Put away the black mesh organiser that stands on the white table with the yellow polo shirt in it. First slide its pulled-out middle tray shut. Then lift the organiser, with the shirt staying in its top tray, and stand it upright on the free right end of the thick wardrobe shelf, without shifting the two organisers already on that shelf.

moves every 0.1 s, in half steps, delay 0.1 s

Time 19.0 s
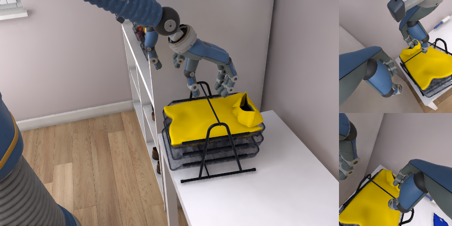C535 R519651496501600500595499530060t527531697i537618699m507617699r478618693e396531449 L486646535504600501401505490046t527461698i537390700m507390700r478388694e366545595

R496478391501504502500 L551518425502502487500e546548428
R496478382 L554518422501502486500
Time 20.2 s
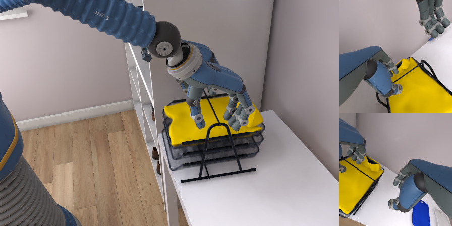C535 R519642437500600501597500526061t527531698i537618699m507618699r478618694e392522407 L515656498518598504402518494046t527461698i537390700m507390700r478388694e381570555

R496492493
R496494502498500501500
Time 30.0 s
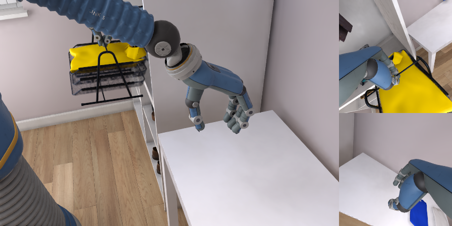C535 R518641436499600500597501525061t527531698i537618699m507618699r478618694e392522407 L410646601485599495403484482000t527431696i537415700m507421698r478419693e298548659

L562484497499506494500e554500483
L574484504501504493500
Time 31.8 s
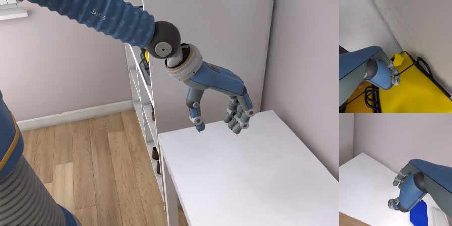C535 R519641436499600500597501525061t527531698i537618699m507618699r478618694e392521407 L495648620500600497401499486000t527431696i537415700m507421698r478419693e353564631

L538494512
L528492510504498491500
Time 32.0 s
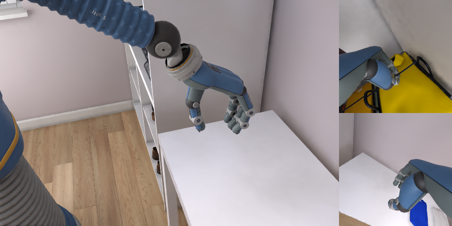C535 R519641436499600500597501525061t527531698i537618699m507618699r478618694e391521407 L499649621501600498401501485000t527431696i537415700m507421698r478419693e356566628

L514494506
L504496503
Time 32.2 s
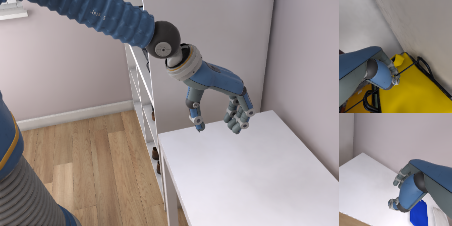C535 R518641436499600500597501525061t527531698i537618699m507618699r478618694e391521406 L502650621503600498401502485000t527431696i537415700m507421698r478419693e357567627

L496498502
L494498501
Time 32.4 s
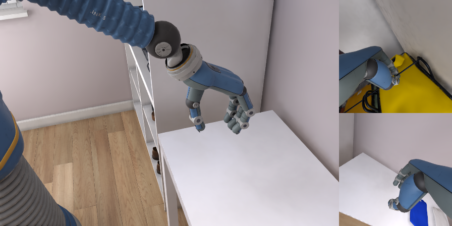C535 R518641436499600500597501525061t527531698i537618699m507618699r478618694e392521406 L502652621504600499401503485000t527431696i537415700m507421698r478419693e357567628

L493500499
L493502499
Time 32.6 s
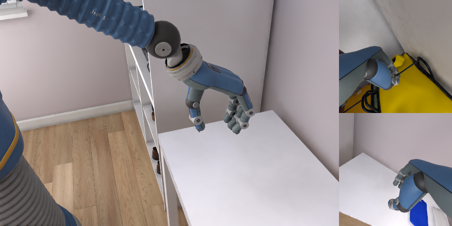C535 R518641436499600500597501525061t527531698i537618699m507618699r478618694e392521406 L502652621504600499401504485000t527431696i537415700m507421698r478419693e357567628

Lt503475490
hold
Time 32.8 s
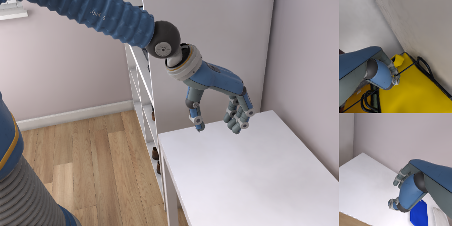C535 R518641435499600500597501525061t527531698i537618699m507618699r478618694e392521406 L501653621505600499401504485000t527431696i537415700m507421698r479419693e357567628

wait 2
L496502500t502485494i499511496m500504498r500502499
L497500499t500497499i500502499m500501500r500501500
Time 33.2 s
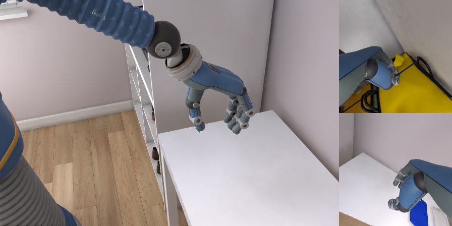C535 R518641435499600500597501525061t527531698i537618699m507618699r478618694e392521407 L502653621504600499401504485000t527431696i537415700m507421698r479419693e357568628

L497498499t500501500i500499500m500499500r500499500
L500492500t500502500i500498500m500497500r500497500
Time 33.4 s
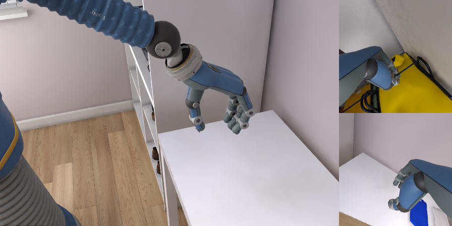C535 R518641435499600500597501525061t527531698i537618699m507618699r478618694e392521407 L502653621505600499401504485000t527432696i537414700m507421698r478420693e357568628

L498480501t500503500i500497500m500496500r500495500
L496464500t500507500i500494500m500491501r500490500e515514485
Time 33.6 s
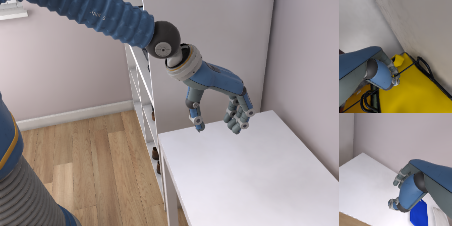C535 R518641435499600500597501525061t527531698i537618699m507618699r478618694e392521407 L502653621504600499401504485000t527434696i537413700m507420698r478418693e357568627

L493442499t500518501i500486500m500481501r500484500
L491426500t500529501i500483500m500480501r500478501
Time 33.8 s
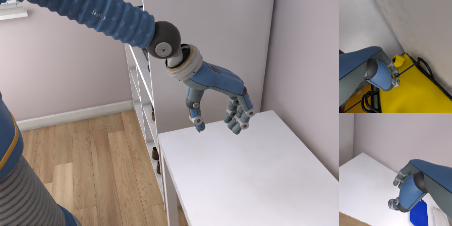C535 R519641436499600500597501525061t527531698i537618699m507618699r478618694e392521407 L502651621504600499401504485000t527438697i537410700m507415699r478414693e357567627

L484424500t500532500i499482499m501479499r500475501
L475434495499500503500t500517500i500483500m500482500r500481501
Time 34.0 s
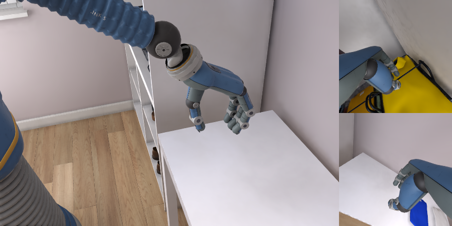C535 R518641436499600500597501525061t527531698i537618699m507618699r478618694e392521407 L502643622505600499401505485035t527459698i537397700m507398699r478396693e355563628

L459454490499498507500t500504500m500487500
L442470485498496510500e489486506
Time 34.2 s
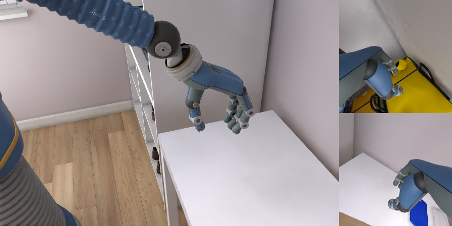C535 R518641435499600500597501525061t527531698i537618699m507618699r478618694e392522407 L499638621504600499401504485058t527470698i537386700m507387699r478383694e353560629

L421482479498496513500i500498500
L402484477497494515500
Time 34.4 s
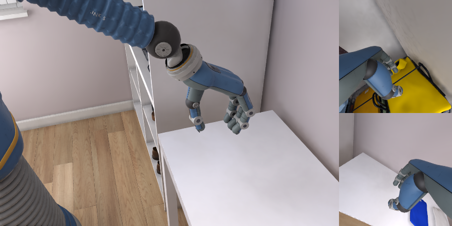C535 R519641435499600500597501525061t527531698i537618699m507618699r478618694e392522407 L494635619502600499401501483060t527469698i537383700m507383699r478382694e350556631

L388486473498494517500
L385486471497494520500e465472519
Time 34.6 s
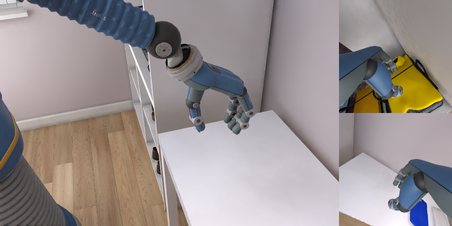C535 R518641435499600500597501525061t527531698i537618699m507618699r478618694e392522406 L485635617498600498402498481060t527468698i537382700m507382699r478382694e344551635

L384488469497494520500e466478518
L387488471496494522500e472484515
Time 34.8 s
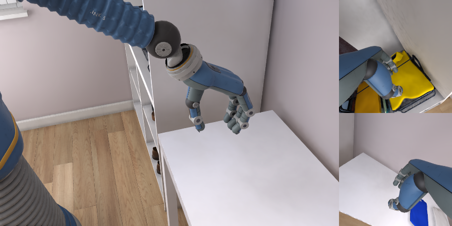C535 R518641435499600500597501525061t527531698i537618699m507618699r478618694e392522406 L475633614494600498402493479060t527468698i537382700m507382699r478382694e338548638

L396490474496494522500e476486510
L406490477497496520500
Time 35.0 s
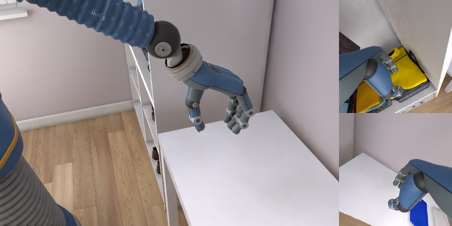C535 R518641435499600500597501525061t527531698i537618699m507618699r478618694e392522406 L464632612489599497403489477060t527468698i537382700m507382699r478382694e333545640

L424492481497498515500
L445494486498498513500
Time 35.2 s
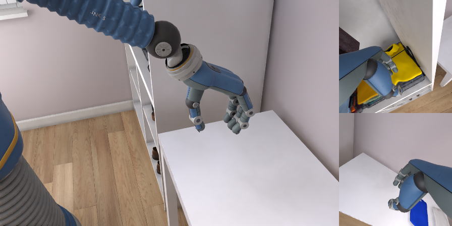C535 R518641436499600500597501525061t527531698i537618699m507618699r478618694e392522407 L456632609485599496404484476060t527468698i537382700m507382699r478382694e329543641

L468496492
hold
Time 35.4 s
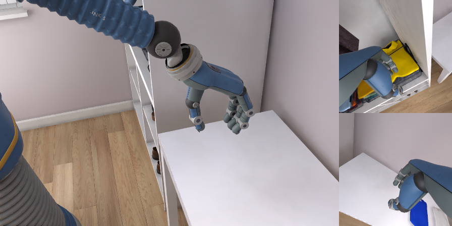C535 R518641436499600500597501525061t527531698i537618699m507618699r478618694e392522407 L452631608482598495405482475060t527468698i537382700m507382699r478382694e328542642

hold
hold
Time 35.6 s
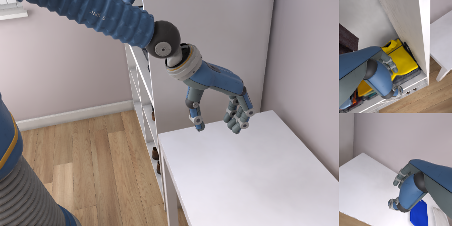C535 R518641436499600500597501525061t527531698i537618699m507618699r478618694e392522407 L451631608481598495405480475060t527468698i537382700m507382699r478382694e329542641

hold
hold
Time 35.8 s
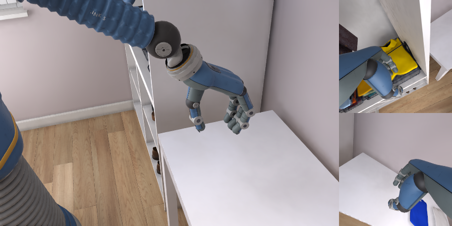C535 R519641436499600500597501525061t527531698i537618699m507618699r478618694e392522407 L451632608480598495405479475060t527468698i537382700m507382699r478382694e329542641

hold
L496496502
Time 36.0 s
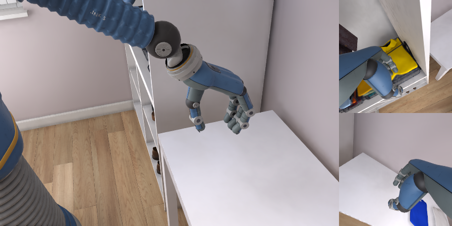C535 R518641436499600500597501525061t527531698i537618699m507618699r478618694e392522407 L451631608480598495405479475060t527468698i537382700m507382699r478382694e329542641

hold
hold
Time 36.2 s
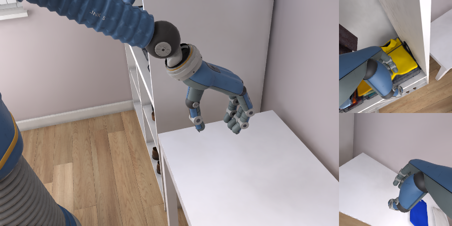C535 R518641435499600500597501525061t527531698i537618699m507618699r478618694e392522407 L451631608480598495405479475060t527468698i537382700m507382699r478382694e329542641

hold
L496496500
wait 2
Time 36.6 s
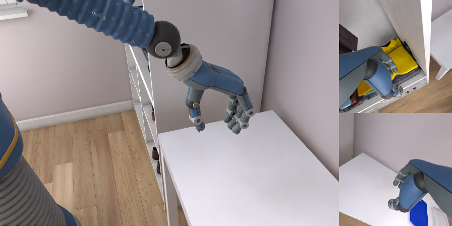C535 R518641436499600500597501525061t527531698i537618699m507618699r478618694e392522407 L451631608480598495405479475060t527468698i537382700m507382699r478382694e329542641

hold
hold
